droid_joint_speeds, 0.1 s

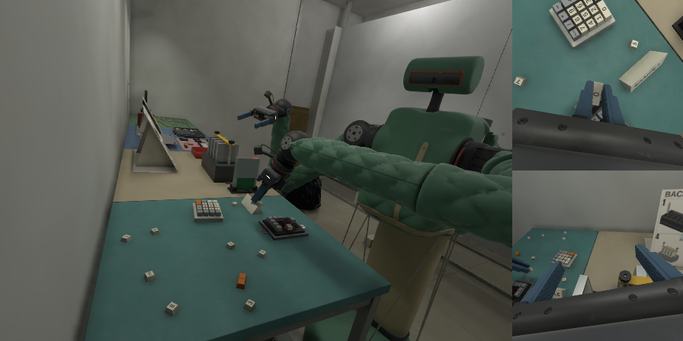R joints 13 40 33 144 -124 91 6, 563 -468 295, 93 13 -35, 18 -98 12, 110. L joints 90 25 -91 114 -105 66 32, 684 -139 94, 23 -38 -90, -86 -51 -1, 14. Torso joints 599. Base. Camera 1094 442 391, -54 -80 -28, -84 51 15

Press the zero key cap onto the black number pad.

[0.02, 0.02, 0.00, -0.01, 0.01, 0.01, 0.01, 0.00, -0.02, 0.34, 0.00, 0.38, 0.47, -0.16, -1.16, 0.90, -0.010, 0.000, 0.000, 0.00]
